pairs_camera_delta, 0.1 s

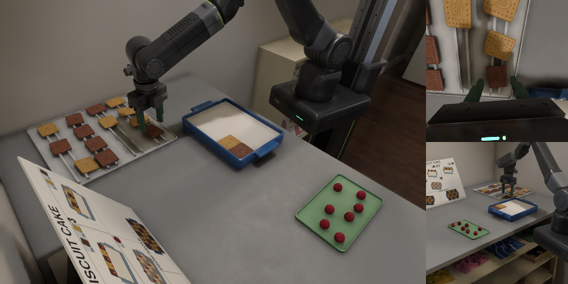R -192 -59 876, -4 77 64, 62 -48 62, 60. Base. Camera 1419, 4 -77 -64

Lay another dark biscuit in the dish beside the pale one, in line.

position x=+0 y=+12 z=+9 rotation rx=+0.1 ry=-0.1 rz=+0.0 | base forward=+0 left=+0 turn_left=+0.0
